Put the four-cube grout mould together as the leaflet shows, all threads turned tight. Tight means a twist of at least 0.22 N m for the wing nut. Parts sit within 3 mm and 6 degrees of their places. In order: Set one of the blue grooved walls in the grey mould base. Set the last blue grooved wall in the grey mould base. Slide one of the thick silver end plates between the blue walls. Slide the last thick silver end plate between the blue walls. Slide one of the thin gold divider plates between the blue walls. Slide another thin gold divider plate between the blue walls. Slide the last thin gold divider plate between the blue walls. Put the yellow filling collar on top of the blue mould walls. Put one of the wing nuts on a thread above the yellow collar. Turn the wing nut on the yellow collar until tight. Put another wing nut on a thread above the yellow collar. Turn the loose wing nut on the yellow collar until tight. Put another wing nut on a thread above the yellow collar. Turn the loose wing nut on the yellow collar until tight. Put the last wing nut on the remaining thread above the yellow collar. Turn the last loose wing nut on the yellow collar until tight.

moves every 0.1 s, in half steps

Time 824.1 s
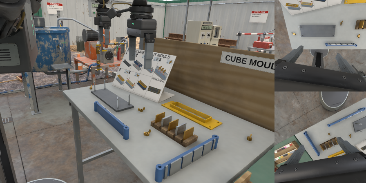C521 R502535395500600500462500592110e470448343 L458533498500600500538500408110e407428524

hold
R500494500 L500494500
R500480500e500482500 L500480500e500482500
R500462500e500464500 L500462500e500464500
R498446500e498448500 L498446500e498448500
R498442500e496446501 L498442500e496446499
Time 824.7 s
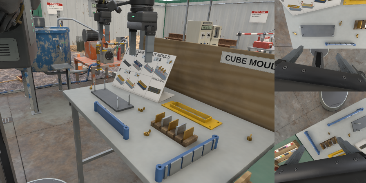C521 R502529395500600500462500592110e470443343 L458527498500600500538500408110e407422524

R498444500e498448502 L498444500e496448499
R500452500e500452500 L500452500e500452500
R500464500e506458499 L500466502e508458501
L502482500
hold
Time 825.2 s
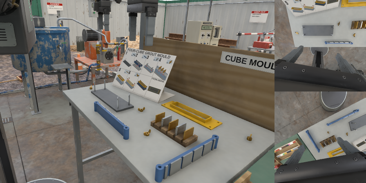C521 R502519395500600500462500592110e470432343 L458517498500600500538500408110e407412524

L500500500
hold
hold
hold
B499500504
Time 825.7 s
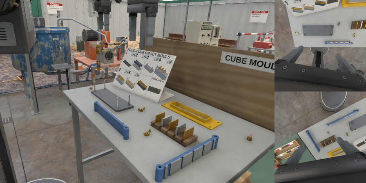C521 R502519395500600500462500592110e470432343 L458517498500600500538500408110e407412524

B497500515
B493500532
R499498506 L497500504 B489500549
B486499562
B485499570
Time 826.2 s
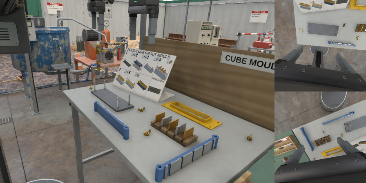C521 R503520410500600500451500587110e477432356 L447517508500600500549500413110e393412527

L493500503 B483499574
B484499571
B485499566
L503498496 B487499557
B490500543
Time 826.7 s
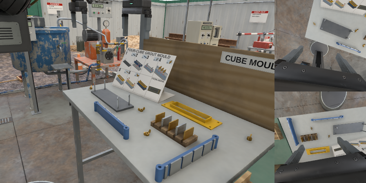C521 R497519441500600500431500572110e486432382 L419517522500600500569500427110e363412528

B494500527
R502500498 L502500498
R505502497 L507500497
hold
hold
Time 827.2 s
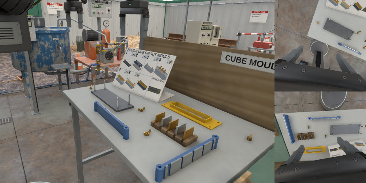C521 R496519447500600500428500569110e487432387 L414517524500600500572500431110e357412527

hold
hold
hold
hold
hold
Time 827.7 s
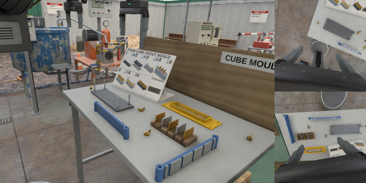C521 R496519447500600500428500569110e487432387 L414517524500600500572500431110e357412527

hold
hold
hold
R500498500
R505498497
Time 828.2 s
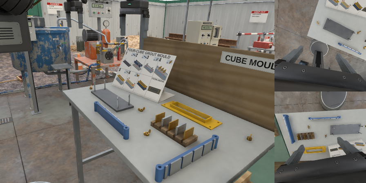C521 R496519447500600500428500569110e487432387 L414517524500600500572500431110e357412527

R514496488502498498500
R526492480503496496500
R536488472503494494500e491494470
R543484465503492494500e488492463
R549484456505490495500e486494455
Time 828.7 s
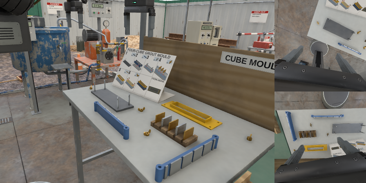C521 R502517442503600502425501567110e486432382 L415517524500600500572500431110e357412527

R556482447505488493500e486498445
R562484436506488491500e483500438
R564486424506486491500e482504432
R567488412506484491500e481508425
R566492404506480491500e480514421
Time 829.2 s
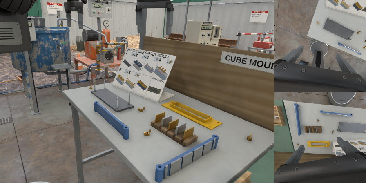C521 R516514426508599508419502558110e482432366 L415517524500600500572500431110e357412527

R565498396506478491500e478522419
R563510389506476491500e478532417
R555520386506474491500e478540417
R547534385503470492500e480548419
R541546383503466492500e481558423
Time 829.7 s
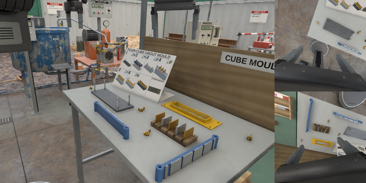C521 R530517400512598515409505540110e477440347 L414517524500600500572500431110e357412527

R534562388503462492500
R525576397503458492500
R517590407503454494500e494578444
R510600421501450494500e498584453
R503610438501446494500e506592465
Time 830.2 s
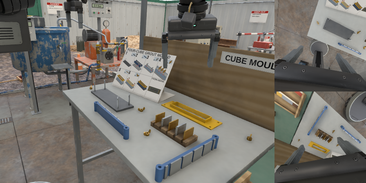C521 R535535377510597523401509507110e474458332 L414517524500600500572500431110e357412527

R498616453501440494500e509590475
R495618471501436494500e514588488
R493616484501432494500e520588500
R492610499499430492500e525582511
R494604511497428491500e531570522
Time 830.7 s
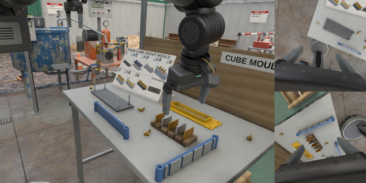C521 R534562370501596528411514456110e478479330 L415517524500600500572500431110e357412527

R495598517498426489500e531562530
R496588524498422489500
R501574527496422487500
R505564527494422487500e533544544
R511550526494424487500e534534547
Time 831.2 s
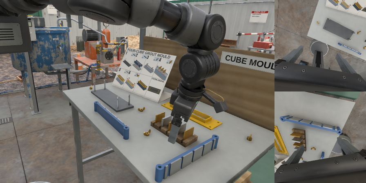C521 R534582375494597524455518413110e485492338 L414517524500600500572500431110e357412527

R518538526494426487500e536518551
R522528522492430486500e532502548
R527516519490434486500e534492551
R528508513490436486500e530492546
R531500510490440488500e526490545
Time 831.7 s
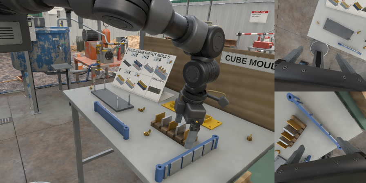C521 R540588381493599514511514402110e493494350 L415517524500600500572500431110e358412527

R531498506490446490500e521494540
R532492504490452490500e518488536
R530488501490460490500e515486529
R526484501491466492500
R522486500493472493500
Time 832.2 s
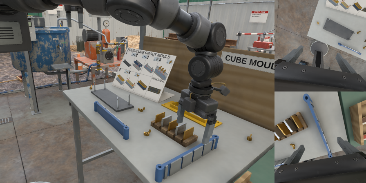C521 R547587381497600504548504412110e497491358 L415517524500600500572500431110e358412527

R518488499493478495500
R514492499495484495500
hold
R502498498498496500500
R500498500
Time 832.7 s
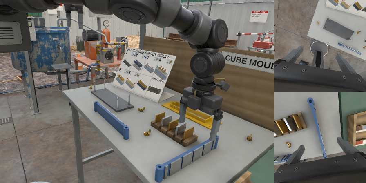C521 R550585381500600500558500419110e498490360 L415517524500600500572500431110e358412527

R500498500500500500500
hold
hold
R500500500500500500460
R498500502500500500460
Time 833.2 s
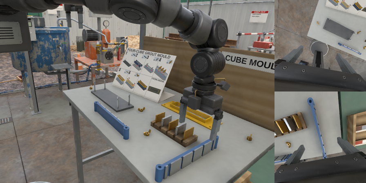C521 R550585381500600500558500419104e498490360 L414517524500600500572500431110e357412527

R498500502500498500460
R498498502500498500460
R500498500500500500461
hold
R500502500
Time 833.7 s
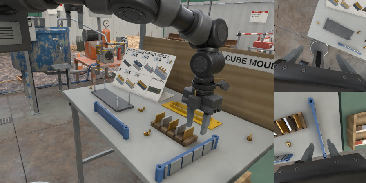C521 R550585381500600500558500419044e498490360 L414517524500600500572500431110e357412527

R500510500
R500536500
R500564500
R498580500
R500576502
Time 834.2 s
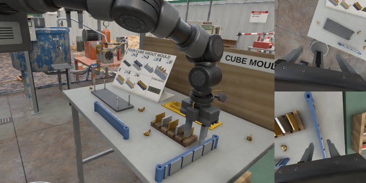C521 R550597381500600500558500419044e499495363 L414517524500600500572500431110e357412527

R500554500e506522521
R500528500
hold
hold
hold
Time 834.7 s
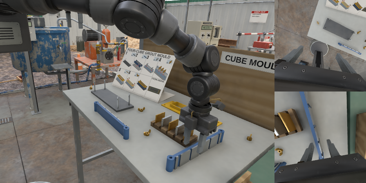C521 R550602381500600500558500419044e500498366 L414517524500600500572500431110e357412527

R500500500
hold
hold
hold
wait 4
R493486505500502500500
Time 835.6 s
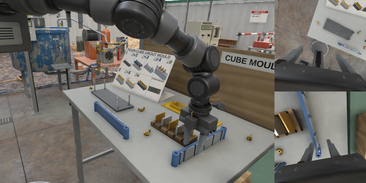C521 R550602381500600500558500419044e500498366 L415517524500600500572500431110e357412527

R483466513500508500500
R460434531500522500500
R434410551500538500500
R408410571500552500500
R394430582500560500500
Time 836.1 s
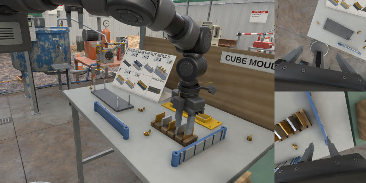C521 R539588390500600500540500408044e496491356 L415517524500600500572500431110e357412527

R386460589500566502500
R384482593500568502500
R384496593500568502500e511500526
R382500593502568502500e520500544
R380502592502570502500e526498561
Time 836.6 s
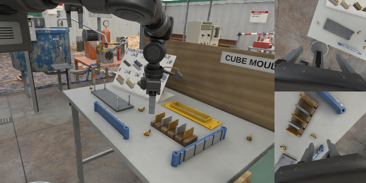C521 R513582411501600500487500401044e497490358 L415517524500600500572500431110e358412527

R375502595502570502500
R377500594500568502500
R379500594500568502500e530502615
R389500588500566502500e524496628
R400500580500560500500e518494625
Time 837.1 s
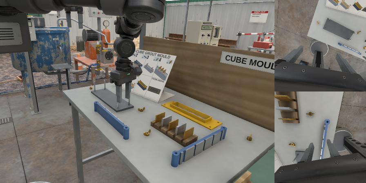C521 R486582433500600500437500422044e504490381 L414517524500600500572500431110e357412527

R415500564500548500500e511498608
R435502545500536502500e503498586
R462502528500522502500e500492555
R481508515502512500500e501490531
R495512505
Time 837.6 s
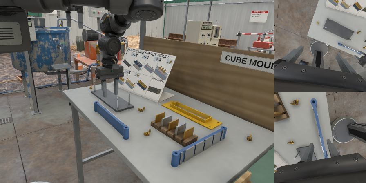C521 R472583444500600500419500442044e505489400 L414517524500600500572500431110e357412527

R500510500500502500500
hold
hold
hold
R500500498
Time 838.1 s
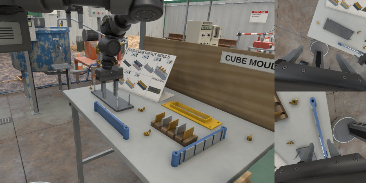C521 R472584444500600500418500442044e505489401 L414517524500600500572500431110e357412527

R501500496
hold
R499506496
R498532498
R500562498
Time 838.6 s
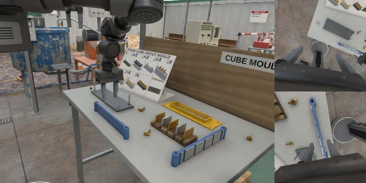C521 R472588443500600500418500442044e505490400 L414517524500600500572500431110e357412527

R500582500
R500580500
R500560500
R500534500
R500512500
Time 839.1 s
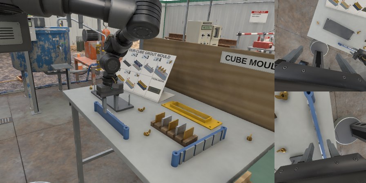C521 R472602443500600500418500442044e504502401 L415517524500600500572500431110e357412527

hold
hold
hold
R500514500
R500530500
R498548500e495528507
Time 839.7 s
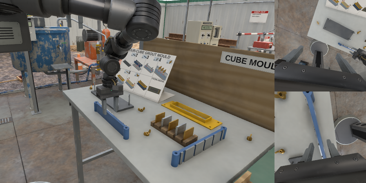C521 R472605443500600500418500442044e504504401 L414517524500600500572500431110e357412527

R500556500e494530509
R500546500
R500528500
R500510502
hold
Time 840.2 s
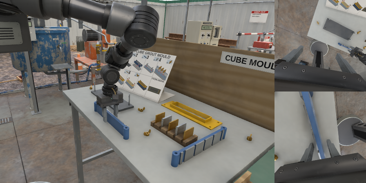C521 R472613443500600500418500442044e503509403 L415517524500600500572500431110e357412527

hold
R500500500500500500460
R500500500500500500460
R500500498500500500460
R500498498500500500469
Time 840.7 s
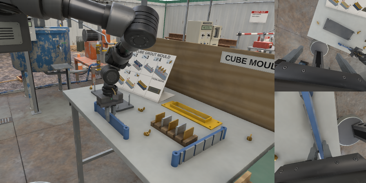C521 R472614443500600500418500442015e503509403 L415517524500600500572500431110e357412527

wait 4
R498498500
hold
hold
R498490500
R498478500
R498446500
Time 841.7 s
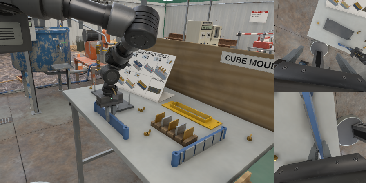C521 R472613442500600499418500443015e503509402 L415517524500600500572500431110e357412527

R499408504
R497374508
R493350515e513400498
R488358543502498500500e505400529
R483380574e497420564 Le502500500
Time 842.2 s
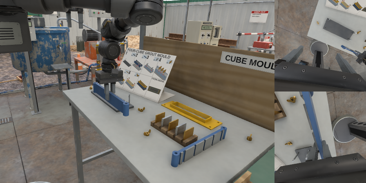C521 R471585447500600500418500443015e505492403 L415517524500600500572500431110e357412527

R472424611e483444605
R465452636e473462627
R461474651e458478641
R460482655502498500500e451488636
R459488647
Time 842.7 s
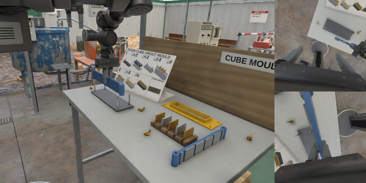C521 R464579479500600499419499442015e498485432 L415517525500600500572500431110e357412527

R463488638
R469488618
R474490599
R482498568
R488504545
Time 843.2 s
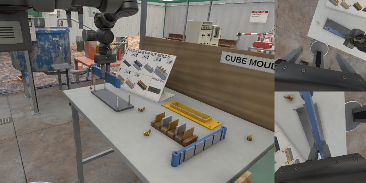C521 R458580503500600499419499442015e486486454 L415517525500600500572500431110e358412527

R494506523
R498504510
R500500502
R498496498
hold
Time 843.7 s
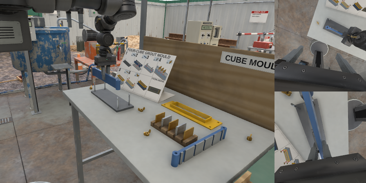C521 R458583505500600500419500442015e484489456 L415517524500600500572500431110e358412527

hold
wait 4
R496486497
hold
hold
hold
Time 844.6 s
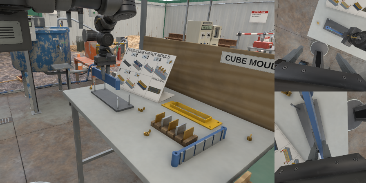C521 R458583505500600500419500442015e484489456 L415517524500600500572500431110e358412527

R496514497
R496538497500498500500
R496552497
R498540500
R498532500e495518503
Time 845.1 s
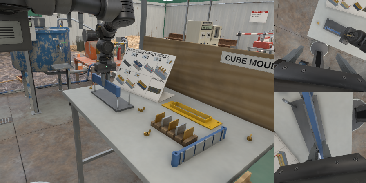C521 R458594505500600500419500441015e483496457 L415517525500600500572500431110e358412527

R496530497e495524503
R496540497e491532506
R496546499e489538506
R496548499e486536510
R496544499e489530506
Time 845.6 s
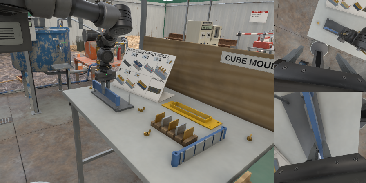C521 R458606504500600499419500441015e481504458 L415517525500600500572500431110e357412527

R496530499e491522504
R496524499e493512503
R496500499
hold
hold
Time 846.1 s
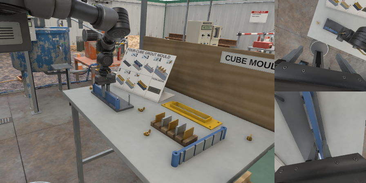C521 R458610505501600499419500441015e479507459 L415517524500600500572500431110e357412527

hold
hold
R498488500500500500500
hold
hold
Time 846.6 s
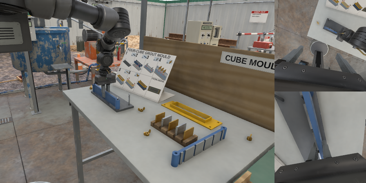C521 R458610505501600499419500441015e479507459 L415517524500600500572500431110e357412527

hold
R498498500500500500517
R498500498502500500500
hold
hold
hold
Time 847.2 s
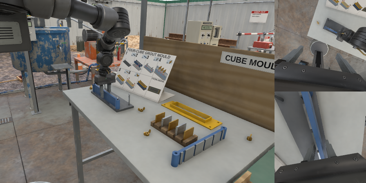C521 R457610504501600500419500441032e479507459 L414517524500600500572500431110e357412527

hold
hold
R498496498
R498482500
R500450500
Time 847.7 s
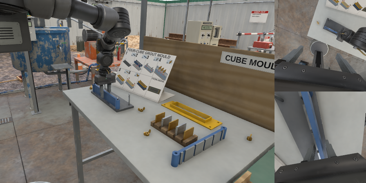C521 R457609504500600500419500441032e480507458 L414517524500600500572500431110e357412527

R500416500500496500500
R500388500500488500500
R500382500500476500512e518410491
R500398500500462500500e513418498
R500430498498458500500e506440499
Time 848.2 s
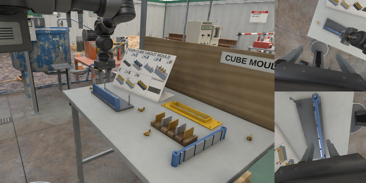C521 R458586504500600501428501431044e484490457 L414517524500600500572500431110e357412527

R500464500498466502500e502466500
R500488500500480502500
hold
hold
hold
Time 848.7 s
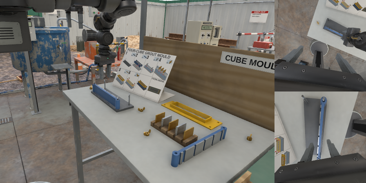C521 R458582504500600500440500420044e484486456 L415517524500600500572500431110e357412527

hold
hold
hold
R502502502
hold
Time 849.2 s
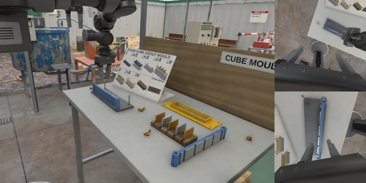C521 R458582504500600500440500420044e484486456 L414517524500600500572500431110e357412527

hold
hold
B500500498
B500500487
B500500471
R503500496 L503500496 B500500453
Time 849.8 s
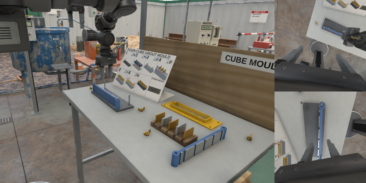C521 R461582499500600500436500423044e485486452 L419517521500600500569500427110e361412527

B501500440
B501500431
R503500496 B501500426
B500500429
L498498500 B500500435
